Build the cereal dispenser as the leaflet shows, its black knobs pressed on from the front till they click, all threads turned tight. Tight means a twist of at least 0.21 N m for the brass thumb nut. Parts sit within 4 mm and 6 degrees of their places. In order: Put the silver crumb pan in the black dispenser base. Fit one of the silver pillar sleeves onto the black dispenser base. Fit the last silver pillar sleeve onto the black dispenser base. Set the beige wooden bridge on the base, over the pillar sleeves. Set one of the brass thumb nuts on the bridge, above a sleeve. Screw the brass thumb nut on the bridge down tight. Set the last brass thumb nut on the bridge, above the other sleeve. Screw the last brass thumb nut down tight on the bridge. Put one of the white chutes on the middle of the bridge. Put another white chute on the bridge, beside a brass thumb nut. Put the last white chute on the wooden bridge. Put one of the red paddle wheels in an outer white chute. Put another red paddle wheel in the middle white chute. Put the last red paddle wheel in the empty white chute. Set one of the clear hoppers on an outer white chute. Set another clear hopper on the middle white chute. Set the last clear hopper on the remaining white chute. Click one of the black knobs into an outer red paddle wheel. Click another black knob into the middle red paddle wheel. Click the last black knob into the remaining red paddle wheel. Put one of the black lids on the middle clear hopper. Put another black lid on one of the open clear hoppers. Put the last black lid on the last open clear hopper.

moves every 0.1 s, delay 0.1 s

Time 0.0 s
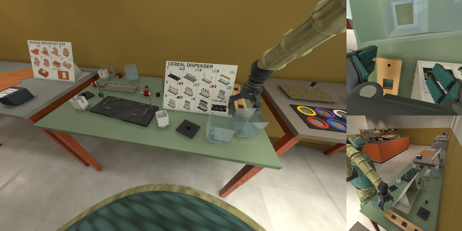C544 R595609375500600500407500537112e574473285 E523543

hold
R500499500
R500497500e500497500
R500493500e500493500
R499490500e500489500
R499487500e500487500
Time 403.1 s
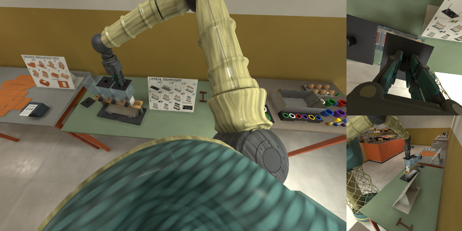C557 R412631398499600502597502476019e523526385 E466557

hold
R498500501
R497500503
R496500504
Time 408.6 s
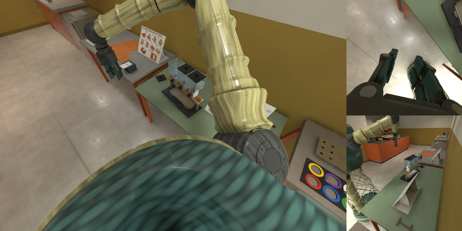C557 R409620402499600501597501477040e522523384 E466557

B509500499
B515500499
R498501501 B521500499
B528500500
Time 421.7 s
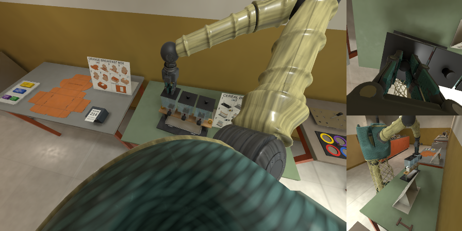C557 R495631380499600502594502465019e607529370 E466557

R500504499
R500503499
R499503500
R499503500
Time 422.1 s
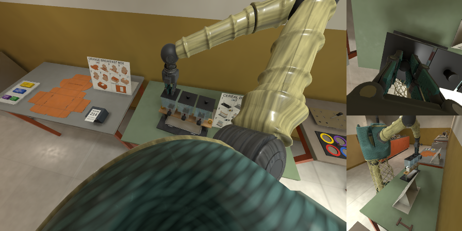C557 R495633380499600502594502465019e607529370 E466557

R500503499
R500503499
hold
hold
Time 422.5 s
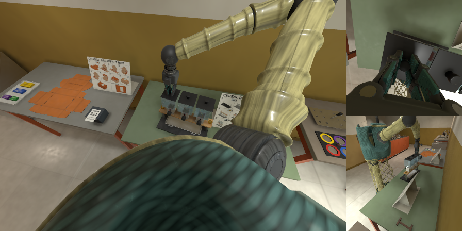C557 R495635380499600502594502465020e606530371 E466557

R499500499500500500520
hold
hold
hold
hold
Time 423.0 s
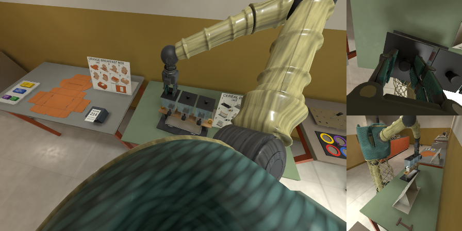C557 R495635380499600502594502465040e606530371 E466557

hold
R500489500e505501497
R500477498e508498494
R500469491e509493491
R500467483e509491490
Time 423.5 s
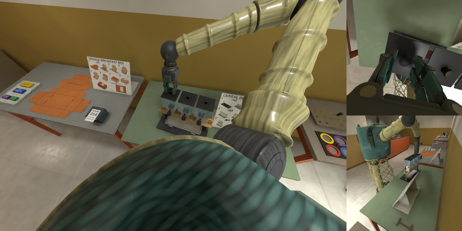C557 R495628380499600502594502465040e608529369 E466557

R501474471e508493491
R502485461e506495494
R503490457
R504491456
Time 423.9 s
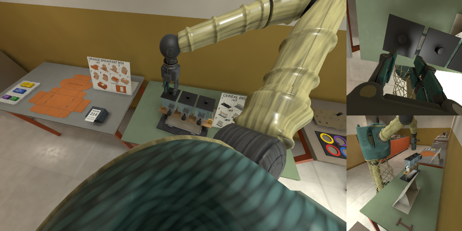C557 R496618366498600502594502465040e612526366 E466557

R503493461
R502495468
R500497482
hold
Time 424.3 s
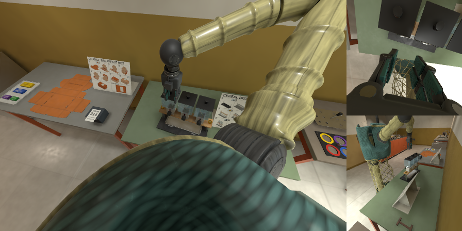C557 R497615351498600502594502465040e612523364 E466557

hold
hold
hold
hold
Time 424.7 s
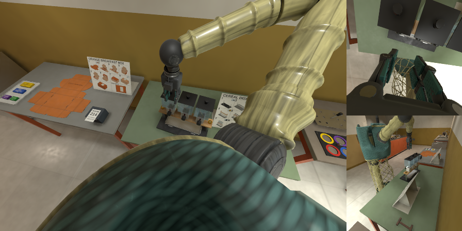C557 R497615350498600502594502465040e612522363 E466557

hold
hold
hold
hold
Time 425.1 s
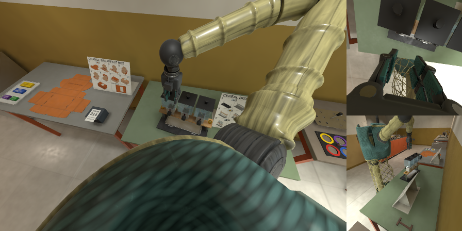C557 R497615350498600502594502465040e612522364 E466557

hold
hold
hold
hold
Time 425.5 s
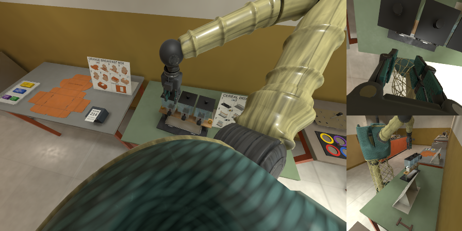C557 R497615350498600502594502465040e612522364 E466557

done
